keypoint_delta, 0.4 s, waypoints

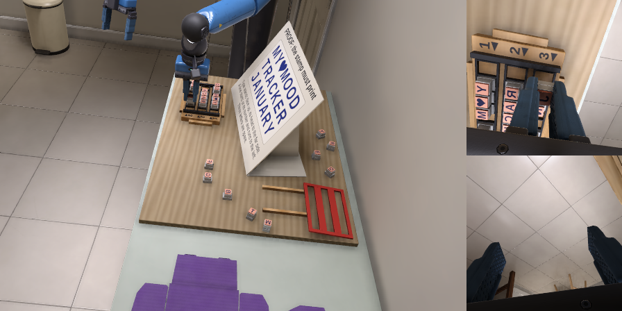R -311 713 1368, -14 97 -21, 83 0 -55, 94. L -37 752 1086, 0 100 0, -100 0 4, 17. Base. Camera 839, 8 67 74, 99 -12 0

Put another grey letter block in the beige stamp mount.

R500500500500500500500500500 L501514500516500500483500501 B500500500
